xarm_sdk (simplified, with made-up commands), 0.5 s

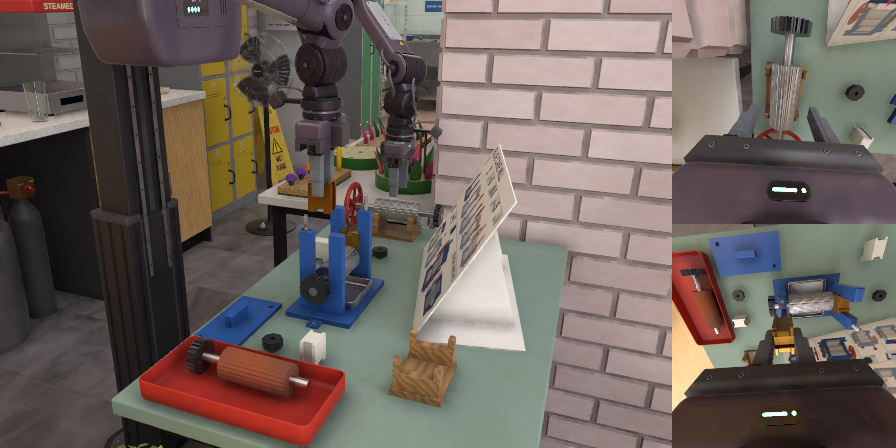R 418 -64 254, 0 0 -100, -9 100 0, 26. L 376 396 125, 0 0 -100, 10 -99 0, 70. Base. Camera 908 -932 552, -44 83 -35, 88 47 0
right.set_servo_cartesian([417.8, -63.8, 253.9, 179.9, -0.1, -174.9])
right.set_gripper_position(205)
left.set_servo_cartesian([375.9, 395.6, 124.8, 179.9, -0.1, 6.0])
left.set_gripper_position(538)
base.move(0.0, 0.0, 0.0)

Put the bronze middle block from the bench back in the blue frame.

right.set_servo_cartesian([417.3, -64.3, 233.2, 179.9, -0.1, -174.9])
right.set_gripper_position(166)
left.set_servo_cartesian([375.5, 395.2, 93.7, 180.0, -0.5, 5.4])
base.move(-0.1, -0.1, 0.0)
